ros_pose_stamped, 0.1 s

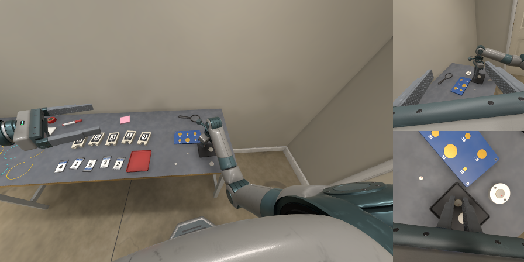R 604 -193 46, 20 11 -97, 50 -87 0, 19. L 542 256 469, 35 -90 -26, -93 -36 -3, 128. Camera 129 -17 798, 62 -16 -77, -25 -97 0
right_pose: {position: {x: 0.6035, y: -0.1932, z: 0.0457}, orientation: {x: -0.959, y: -0.258, z: -0.111, w: 0.028}}
right_gripper: {position: 0.0191}
left_pose: {position: {x: 0.5424, y: 0.2564, z: 0.4694}, orientation: {x: 0.647, y: -0.458, z: 0.509, w: 0.336}}
left_gripper: {position: 0.1280}

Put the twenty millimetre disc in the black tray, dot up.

right_pose: {position: {x: 0.5903, y: -0.2129, z: 0.0259}, orientation: {x: -0.962, y: -0.236, z: -0.131, w: 0.034}}
right_gripper: {position: 0.0139}
left_pose: {position: {x: 0.5426, y: 0.2562, z: 0.4693}, orientation: {x: 0.648, y: -0.458, z: 0.508, w: 0.336}}
